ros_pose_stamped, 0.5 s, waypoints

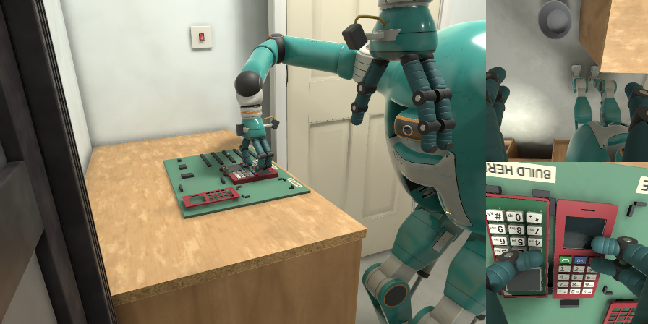R 452 -246 27, -1 8 -100, -17 98 8, 47, tips 0 -33 129, 12 31 131, -12 31 130. L 413 217 243, 0 0 -100, 0 -100 0, 126, tips 0 75 145, 12 -74 147, -12 -74 147. Base. Camera 735 570 354, -27 -90 -33, -95 31 -5
right_pose: {position: {x: 0.4522, y: -0.2456, z: 0.0268}, orientation: {x: 0.086, y: -0.995, z: -0.042, w: 0.003}}
right_gripper: {position: 0.0468}
right_thumb: {thumb_x: 0.0000, thumb_y: -0.0325, thumb_z: 0.1292}
right_index: {index_x: 0.0115, index_y: 0.0314, index_z: 0.1309}
right_middle: {middle_x: -0.0115, middle_y: 0.0314, middle_z: 0.1304}
left_pose: {position: {x: 0.4134, y: 0.2168, z: 0.2426}, orientation: {x: 1.000, y: 0.000, z: 0.000, w: 0.001}}
left_gripper: {position: 0.1261}
left_thumb: {thumb_x: 0.0000, thumb_y: 0.0751, thumb_z: 0.1454}
left_index: {index_x: 0.0115, index_y: -0.0741, index_z: 0.1465}
left_middle: {middle_x: -0.0115, middle_y: -0.0741, middle_z: 0.1465}
base: {forward: 0.0000, left: 0.0000, turn_left: 0.000}

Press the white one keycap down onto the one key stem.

right_pose: {position: {x: 0.4428, y: -0.2486, z: 0.0257}, orientation: {x: 0.234, y: -0.971, z: -0.043, w: 0.011}}
right_gripper: {position: 0.0475}
right_thumb: {thumb_x: 0.0000, thumb_y: -0.0336, thumb_z: 0.1306}
right_index: {index_x: 0.0115, index_y: 0.0315, index_z: 0.1308}
right_middle: {middle_x: -0.0115, middle_y: 0.0316, middle_z: 0.1303}
left_pose: {position: {x: 0.4136, y: 0.2169, z: 0.2425}, orientation: {x: 1.000, y: 0.000, z: 0.000, w: 0.001}}
